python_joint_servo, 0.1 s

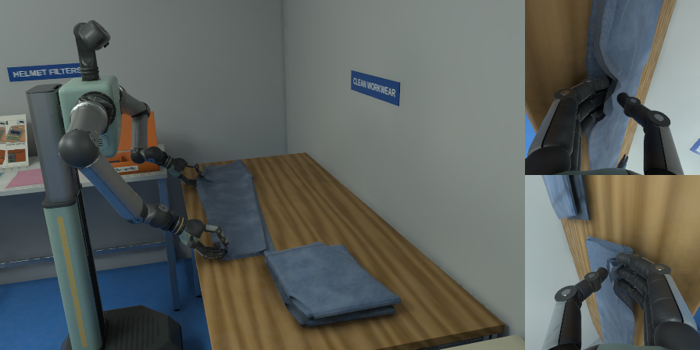R joints 67 93 -133 120 33 -23 -107, 436 -447 839, 81 1 -58, -58 0 -81, 13, tips 0 -16 145, 23 15 147, 0 14 147, -23 15 147. L joints 46 63 -124 132 74 -49 -139, 427 264 846, 82 0 -57, 57 1 82, 12, tips 0 16 145, 23 -14 146, 0 -14 147, -23 -14 146. Torso joints 754. Base. Camera 294 -1874 1558, 19 93 -32, 98 -21 -5
right.servo_j([1.173, 1.615, -2.315, 2.098, 0.575, -0.403, -1.863])
right.gripper.move(0.013)
right.move_thumb(0.000, -0.016, 0.145)
right.move_index(0.023, 0.015, 0.147)
right.move_middle(0.000, 0.014, 0.147)
right.move_ring(-0.023, 0.015, 0.147)
left.servo_j([0.801, 1.107, -2.163, 2.302, 1.283, -0.862, -2.431])
left.gripper.move(0.012)
left.move_thumb(0.000, 0.016, 0.145)
left.move_index(0.023, -0.014, 0.146)
left.move_middle(0.000, -0.014, 0.147)
left.move_ring(-0.023, -0.014, 0.146)
torso.move(0.754)
base.move(0.000, 0.000, 0.000)

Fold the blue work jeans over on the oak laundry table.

right.servo_j([1.171, 1.610, -2.318, 2.094, 0.580, -0.403, -1.862])
right.gripper.move(0.015)
right.move_thumb(0.000, -0.018, 0.145)
right.move_index(0.023, 0.016, 0.147)
right.move_middle(0.000, 0.016, 0.147)
left.servo_j([0.788, 1.109, -2.148, 2.298, 1.274, -0.858, -2.428])
left.gripper.move(0.015)
left.move_thumb(0.000, 0.017, 0.145)
left.move_index(0.023, -0.016, 0.146)
left.move_middle(0.000, -0.016, 0.146)
left.move_ring(-0.023, -0.016, 0.146)
torso.move(0.755)
